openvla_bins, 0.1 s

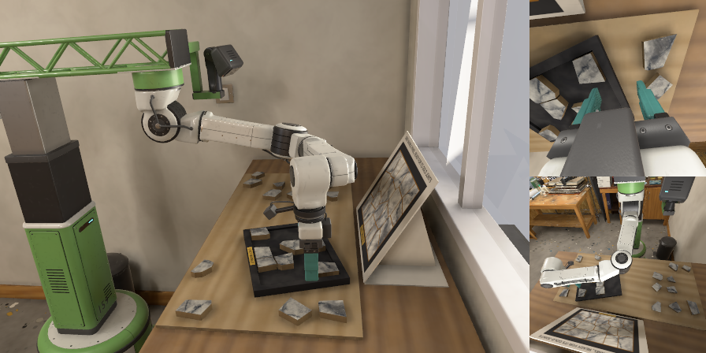R 106 204 946, 6 93 35, -7 35 -93, 66. Base. Camera 605, -7 -93 -35

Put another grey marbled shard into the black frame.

136 135 115 129 141 132 180 128 128 128
